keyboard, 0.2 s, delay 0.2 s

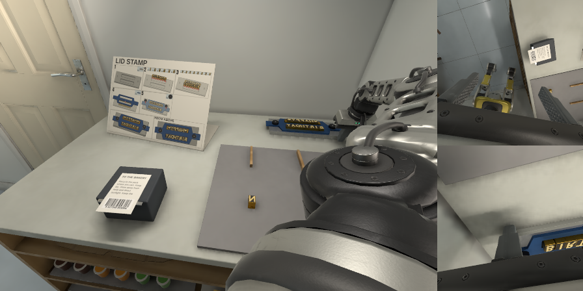R 461 398 617, 5 95 32, -99 0 13, 0. L -271 2 155, 0 100 0, 58 0 82, 110. Base. Head -55 35. Camera 1278, 0 58 82, 100 0 0

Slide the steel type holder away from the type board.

R> a1 r4 s16 e2
